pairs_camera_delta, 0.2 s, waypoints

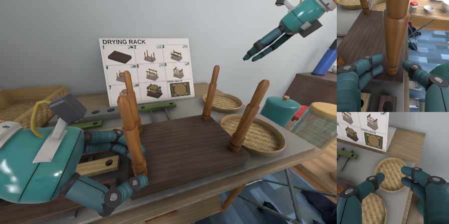R 280 -190 375, -38 35 86, 81 -32 49, 29, tips 0 -24 146, 12 23 147, -12 23 147. L -55 95 197, 74 36 56, 34 52 -78, 36, tips 0 27 145, 12 -26 146, -12 -26 146. Base. Head -16 33. Camera 264, 0 -84 -55

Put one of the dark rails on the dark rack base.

R: position x=+0 y=+0 z=+0 rotation rx=+0.3 ry=-0.5 rz=-0.2 grip=-1 thumb thumb_x=+0 thumb_y=+0 thumb_z=+0 index index_x=+0 index_y=+0 index_z=+0 middle middle_x=+0 middle_y=+0 middle_z=+0 | L: position x=-36 y=-6 z=-11 rotation rx=+0.0 ry=+0.0 rz=+0.1 grip=+1 thumb thumb_x=+0 thumb_y=+0 thumb_z=+0 index index_x=+0 index_y=+0 index_z=+0 middle middle_x=+0 middle_y=+1 middle_z=+0 | base forward=+0 left=+0 turn_left=+0.0 | head pan=+0.2 tilt=-0.2
